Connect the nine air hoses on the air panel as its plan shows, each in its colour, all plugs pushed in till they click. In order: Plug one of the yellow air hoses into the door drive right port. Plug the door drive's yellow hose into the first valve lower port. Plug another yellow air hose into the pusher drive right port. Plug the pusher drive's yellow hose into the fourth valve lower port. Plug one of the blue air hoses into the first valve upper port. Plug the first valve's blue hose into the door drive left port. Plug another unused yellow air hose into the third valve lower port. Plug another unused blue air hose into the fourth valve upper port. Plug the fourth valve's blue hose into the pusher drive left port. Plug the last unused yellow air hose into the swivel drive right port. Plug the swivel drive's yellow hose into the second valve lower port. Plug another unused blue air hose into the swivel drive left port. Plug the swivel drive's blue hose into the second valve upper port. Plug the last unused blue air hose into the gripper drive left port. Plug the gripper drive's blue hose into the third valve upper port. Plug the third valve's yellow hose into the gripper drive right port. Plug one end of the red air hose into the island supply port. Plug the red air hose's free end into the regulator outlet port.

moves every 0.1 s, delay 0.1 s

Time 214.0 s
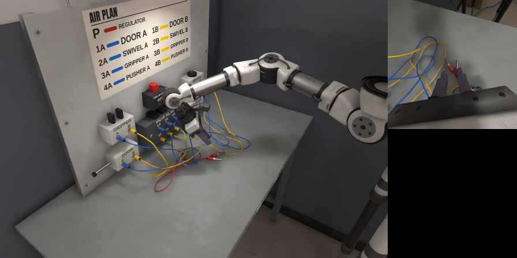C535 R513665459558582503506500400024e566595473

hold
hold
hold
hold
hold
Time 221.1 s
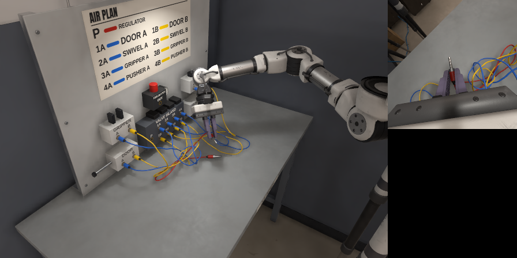C535 R513657453512582444402500479013e595593489

R472495495500535500500e514491503
R471496495500534501500e513490502
R471496496500534501500e510485500
R472496496500534500500e507481498
R473496496500535500500e504477496
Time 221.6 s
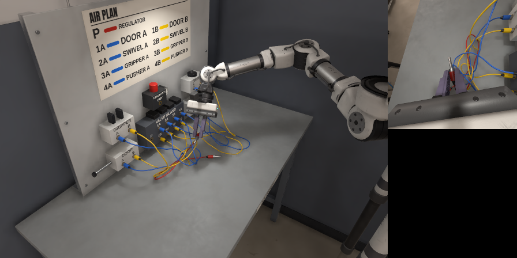C535 R498654450477582447408500540013e600586489

R473497497500535500500e499470492
R473497498500534500500e494465488
R473497499501534500500e489467486
R474497499501534500500e485468483
R475499499501534500500e478464476
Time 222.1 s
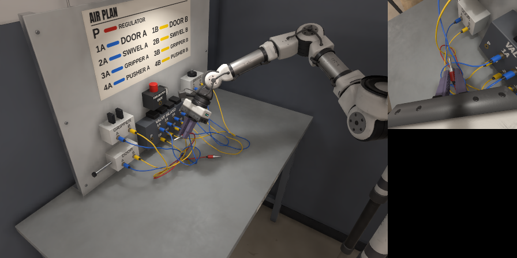C535 R484653449451582470448500585013e596571483

R477500499501533500500e470457465
R481502499500530500500e472467469
R486503501500526500500e479484480
R489506502500524500500e482497488
R490510503501527500500e481508494
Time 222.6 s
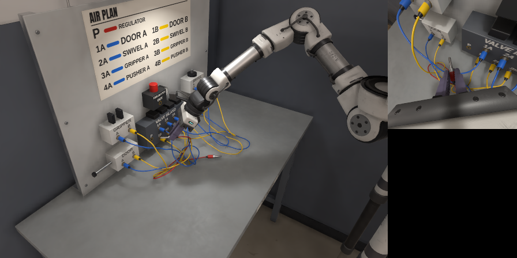C535 R475654449442581497495500600013e584559472

R490514504501531500500e481523503
R490517505500533501500e480538510
R491520507500532501500e479548511
R491519508500527501500e478539503
R491517508501521500500e479527496
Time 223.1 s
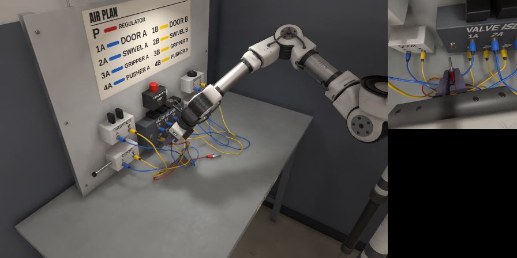C535 R470663452448581527546500589013e574576474

R491512507501513500500e484515494
R492508506500507500500
R495504504
hold
hold
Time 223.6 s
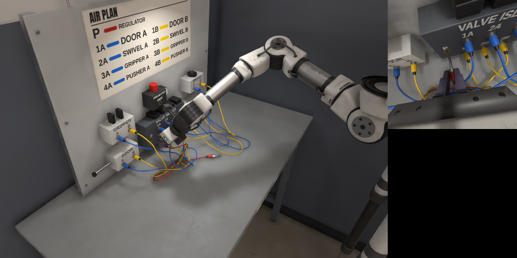C535 R467666454452581534557500582013e569581472

hold
hold
hold
hold
hold
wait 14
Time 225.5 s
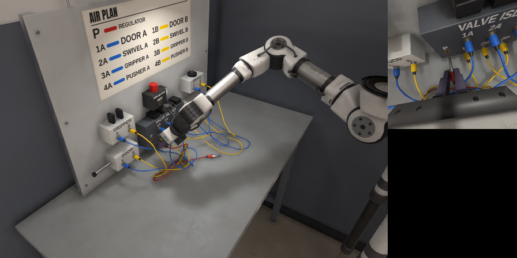C535 R467666454452581534557500582013e569581473

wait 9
R495499503500499500500
R490499506501498500500
R488499507
R489500507500499501500
R489500507
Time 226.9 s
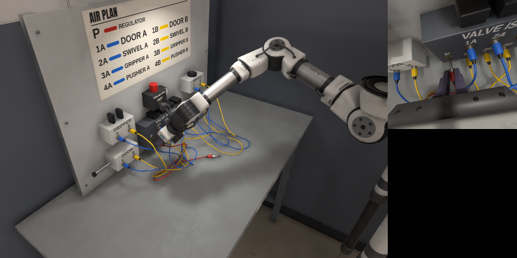C535 R463666457451581533556500583013e568582472

R488500509
R487500509
R485500511
R487502510
R488502509
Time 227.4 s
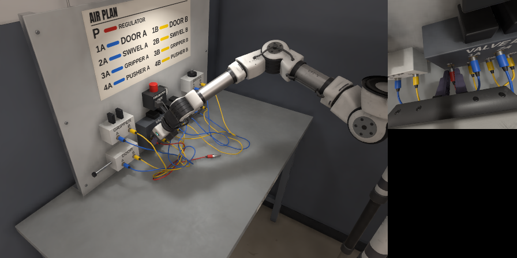C535 R458665460451581532555500583013e566585471

hold
R494502505
R494502505501500501500
hold
R495502504
R498502502
R501502500500500501500
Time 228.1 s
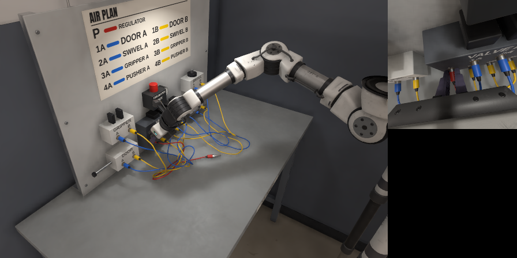C535 R458665460452581532556500583013e565585471

R502502500
hold
hold
R500500500500500500500
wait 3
R500500500500500500514
R500500500500500500509
hold
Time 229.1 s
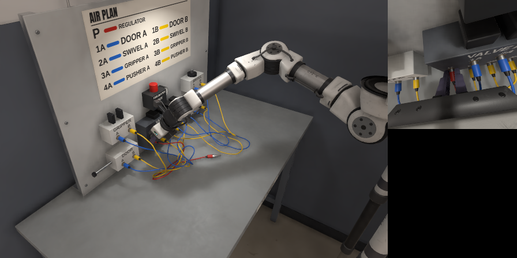C535 R458665460450581532555501583013e566585471

hold
hold
hold
hold
R503498499
R506495497500499499500
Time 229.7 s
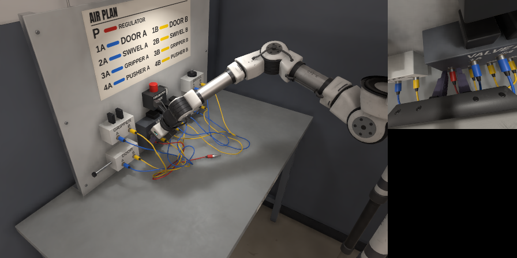C535 R458665460450581532555501583022e566585471

R511489493500496499500
R515484490500491500503
R517481487500484500500
R518480487500478499500e529489516
R516482487500472499500e533501521
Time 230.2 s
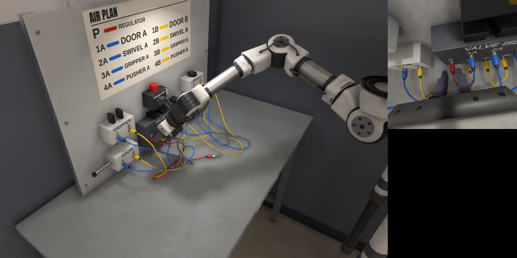C535 R464658456447581524541500591022e576578476

R514485490499469499500e532505520
R513489492499467499500e529506517
R513492493500466499500e524512515
R515495494500466499500e523521516
R517497496500467499500e520528515
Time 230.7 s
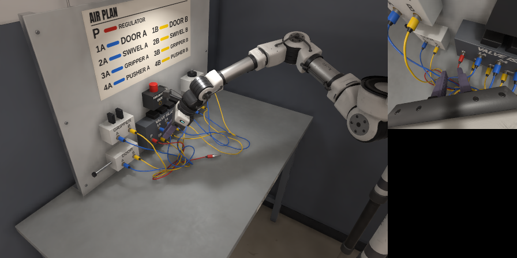C535 R472652451444582493486499599025e590583485

R519499496500467499500
R520500495500466499500
R521500495500466499500
R522500496501466499500
R522501497501467499500
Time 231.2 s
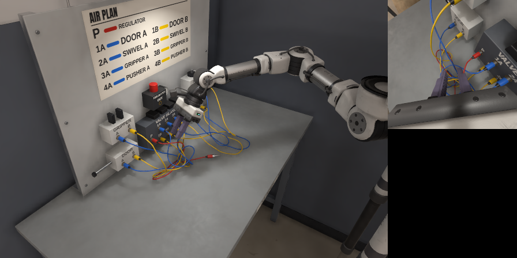C535 R482652449459584463433500574025e595598490

R522501497501467499500
R522502497502467499500
R522502498502466500500
R523504499501466500500
R522504499501467500500
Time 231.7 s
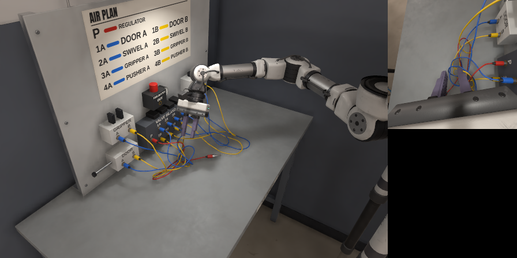C535 R495653448490585449402499518025e592604489

R522504500502467500500
R522504500502467500500
R522504501502467500500
R521505502502467500500
R518506503502467500500
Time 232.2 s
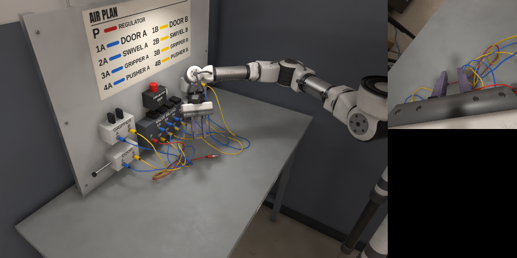C535 R506654448517587453406499466025e586605486

R516508503501467500500
R512510504501467500500e485487492
R508513505501467501500e484480491
R503514506501467501500e480480488
R500517507501467501500e480493488
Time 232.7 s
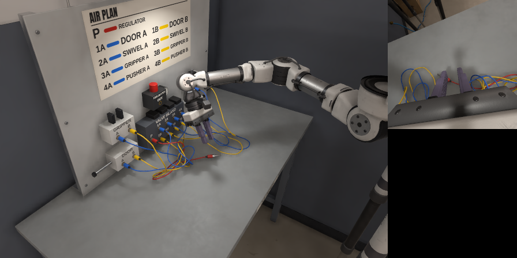C535 R512660450539588472441500419025e578600482

R496517509501467501500e481499488
R494517511500468502500
R492515511500471502500
R492513510501474501500
R493510508501481501500
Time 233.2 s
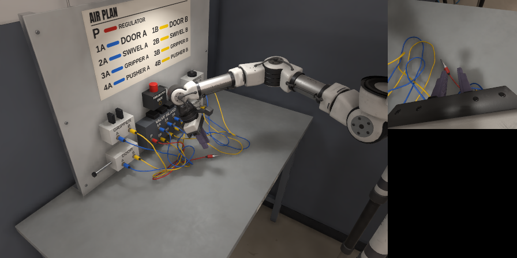C535 R509668456546589499497500400025e569600477

R495507505500488501500
R497504503500494501500
hold
hold
R500500500500500500500
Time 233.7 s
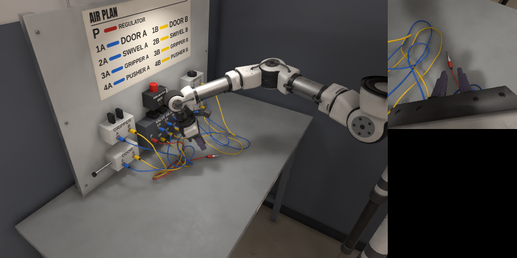C535 R507670457545589504509500400025e568601476

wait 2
R502504501
R505510502
R509520505
R511527506
R513528506
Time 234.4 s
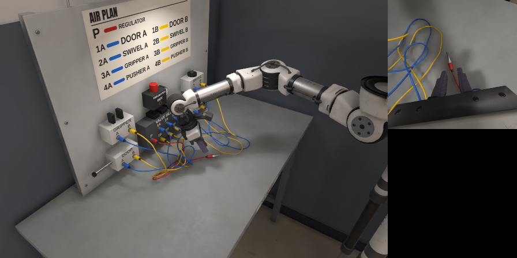C535 R511678459545589504509500400025e570604477

R513525504
R510519503
R507513502
R504506500
R502502500
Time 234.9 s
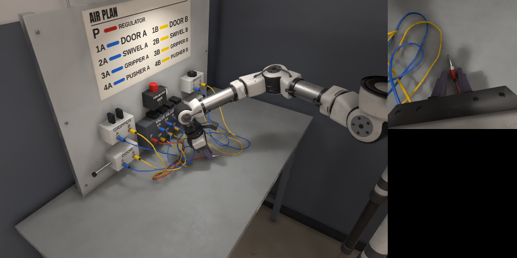C535 R515686460545589504509500400025e573608479

R501501500500500500497
R501501500500500500475
hold
hold
hold
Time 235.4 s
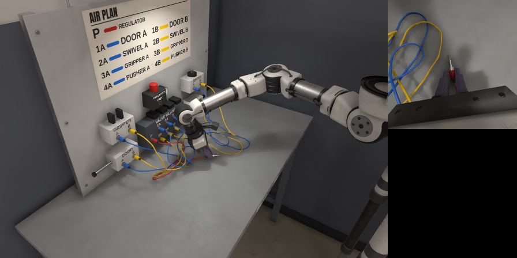C535 R515686460545589505509501400013e574608480

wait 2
R501497500499501500500
R501493500499503500500
R500486500500508500500
R500482498500513500500
R500479497500521500500
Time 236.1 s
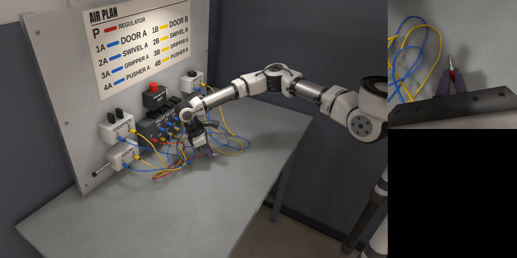C535 R516682460545589501501500400013e575606481

R501479497500527499500
R500480497500531499500
R499481496500533500500
R498481495500534500500
R498481496500534500500
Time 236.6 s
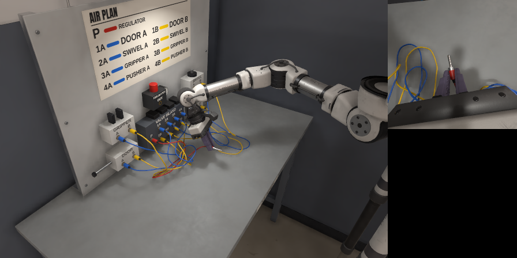C535 R515672458539589479452500412013e582604484

R497481497499533500500
R496481498499533500500
R495481498499534499500e520490508
R494481499500534499500
R492482499500533500500
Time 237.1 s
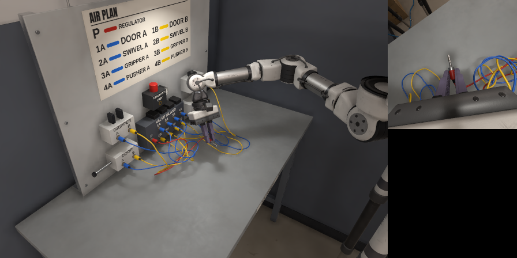C535 R513662457521589459411500455013e592599489

R490483500500533500500
R488484501500534500500
R486485501500534500500
R485486502500534500500
R483486503500534500500
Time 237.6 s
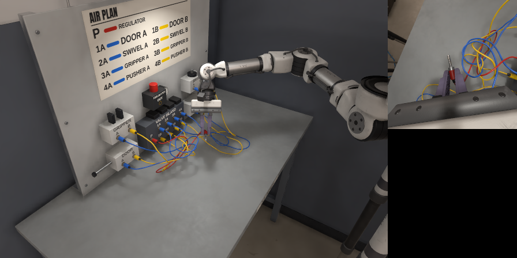C535 R507654457494589455401500513013e602594491

R483487503500533500500e511478499
R483487504500533501500
R483486504500534501500
R484486505500534500500
R484487505500534500500
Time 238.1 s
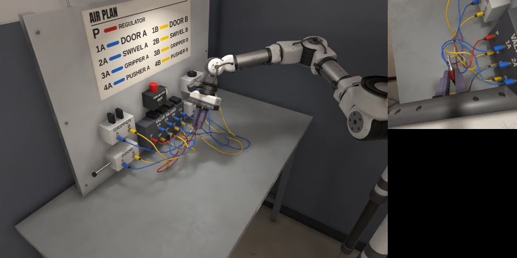C535 R498647458469589466426500567013e606581490

R485487505500533500500e499478493
R485487505500533500500e498491497
R485486506500534500500e495500499
R485487506500534500500e490500498
R486486506500534500500e487498496
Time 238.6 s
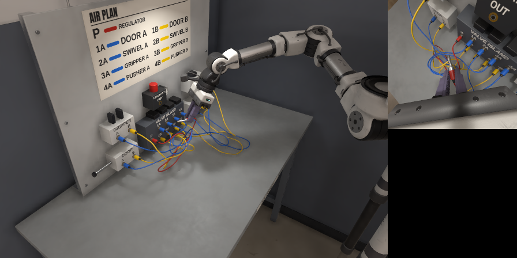C535 R491640461455589489477500597013e604576488

R487486505501534500500e482495494
R487487506501534500500e479499494
R486488506500533500500e475498492
R486490507500530500500e473504492
R486492508500525500500e475504492
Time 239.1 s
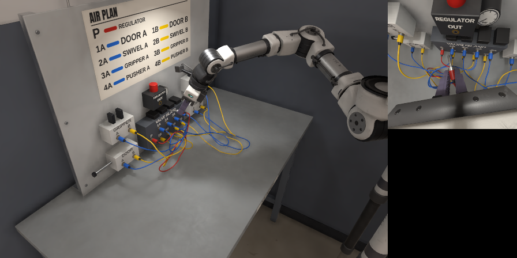C535 R483634464456589516535500594013e593575484

R486497508500518500500
R488500508500511500500
R492502506
R496501503
R498500501501500500500
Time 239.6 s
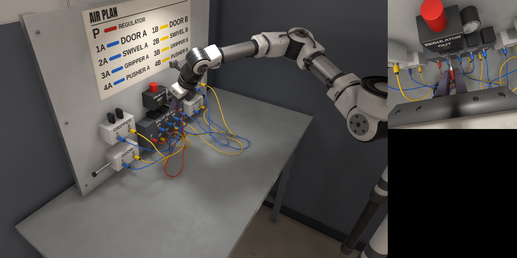C535 R477633468461589526556500583013e586577482

hold
hold
hold
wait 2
R495500503
R491499505
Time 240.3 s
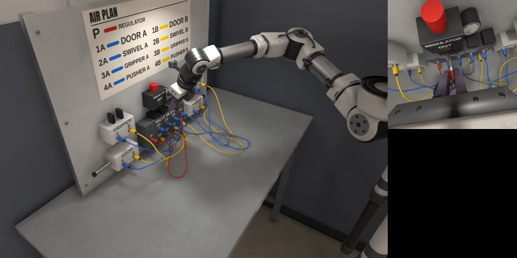C535 R477633468461588526556499583013e586576481

R489500506
R490500507
R489500508500500501500
R487499509
R486501510
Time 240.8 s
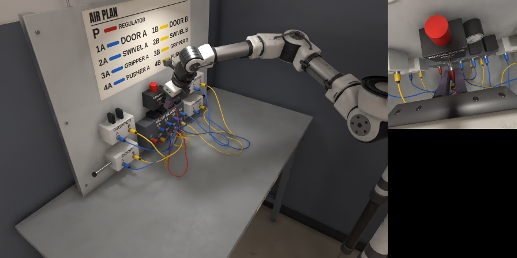C535 R471632471461588526556500583013e582578480

R487501509
R489501509
R489501509
R492501506
R495501504
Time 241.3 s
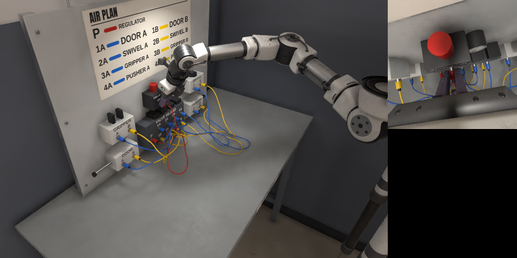C535 R468632473462589526556500583013e579580479

hold
hold
R499501502501500501500
R502502500500500500500
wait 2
R500499500500500500500
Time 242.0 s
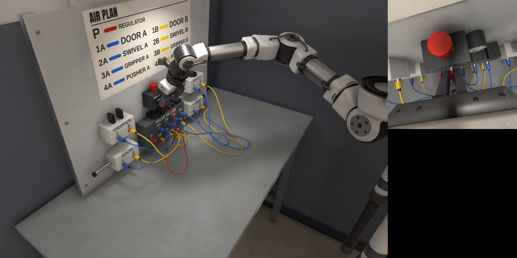C535 R468632473462589525556500583013e579579479

hold
hold
hold
R501500500500500500515
R501500500500500500509
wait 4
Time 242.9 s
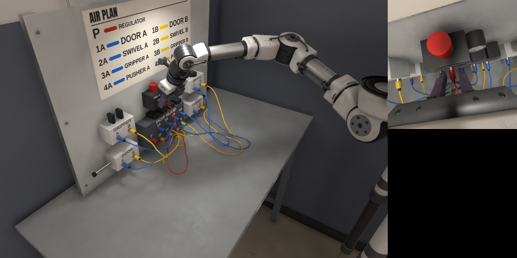C535 R468632473462589525556500583022e579579479

hold
R503497498
R507493496500500500538
R515487492501500501500
R523482487502500502500
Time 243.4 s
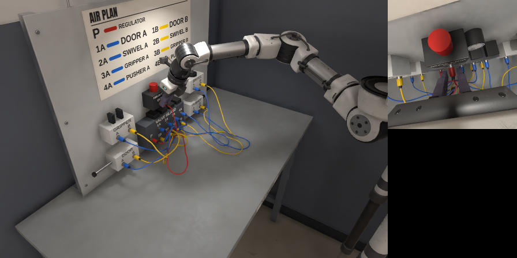C535 R471629472461588526556500583024e582577480

R532481481503500504500e528493511
R539483478504500506500e535497514
R543486477504500507500e536500514
R544486477505500507500e534505513
R543487477505500506500e530502509
